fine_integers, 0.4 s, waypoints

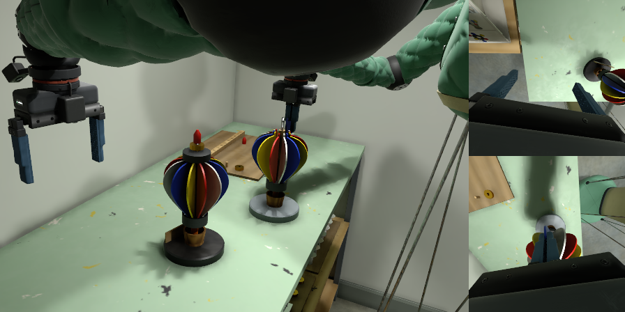R 535 -27 228, 0 0 -100, -98 -20 0, 3. L 578 620 291, 0 0 -100, 0 -100 0, 110. Base. Camera 14 948 547, 55 -76 -35, -80 -60 6
53462,-2747,22804,-24325,19849,-12,303,57823,62015,29119,31381,-55,-65,11000,0,0,0

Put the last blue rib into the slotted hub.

53521,-2527,22786,-24332,19846,-8,10,57853,62017,29102,31389,-56,-70,11000,2,2,-2
